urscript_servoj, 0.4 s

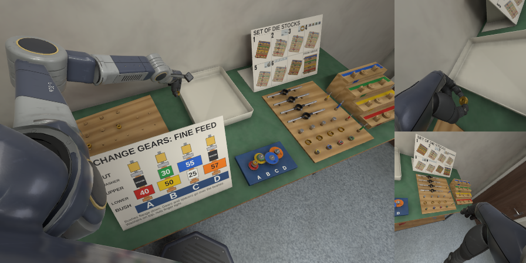R joints 79 80 -45 102 77 -100 13, 433 -401 451, 0 0 -100, 100 0 0, 96, tips 15 -12 123, 21 106 124, 4 106 125, -13 107 122, -28 104 102. L joints 49 85 -119 66 69 -30 47, 630 356 143, 0 0 -100, -99 -15 0, 6, tips 16 -31 124, 16 -61 126, 6 -44 64, -10 -42 57, -22 -41 51. Torso joints 741. Base. Head 24 56. Camera 100 28 740, 52 23 -83, 40 -92 0
servoj([1.3713, 1.3911, -0.7831, 1.7815, 1.3370, -1.7484, 0.2240]) # right
rq_move(0) # right
set_thumb([0.015, -0.012, 0.123]) # right
set_index([0.021, 0.106, 0.124]) # right
set_middle([0.004, 0.106, 0.125]) # right
set_ring([-0.013, 0.107, 0.122]) # right
set_little([-0.028, 0.104, 0.102]) # right
servoj([0.8465, 1.4918, -2.0846, 1.1452, 1.1983, -0.5265, 0.8119]) # left
rq_move(239) # left
set_thumb([0.016, -0.031, 0.124]) # left
set_index([0.016, -0.061, 0.126]) # left
set_middle([0.006, -0.044, 0.064]) # left
set_ring([-0.010, -0.042, 0.057]) # left
set_little([-0.022, -0.041, 0.051]) # left
set_torso([0.741])
set_base([0.000, 0.000, 0.0000])
set_head([0.4111, 0.9704])

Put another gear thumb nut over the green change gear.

servoj([1.3701, 1.3973, -0.7790, 1.7775, 1.3412, -1.7518, 0.2247]) # right
servoj([0.6494, 1.5402, -2.0407, 1.1798, 1.1165, -0.6795, 1.0408]) # left
rq_move(255) # left
set_thumb([0.017, -0.042, 0.121]) # left
set_index([0.017, -0.050, 0.122]) # left
set_middle([0.006, -0.045, 0.063]) # left
set_ring([-0.011, -0.042, 0.056]) # left
set_little([-0.021, -0.041, 0.052]) # left
set_torso([0.738])
set_base([0.000, 0.000, -0.0004])
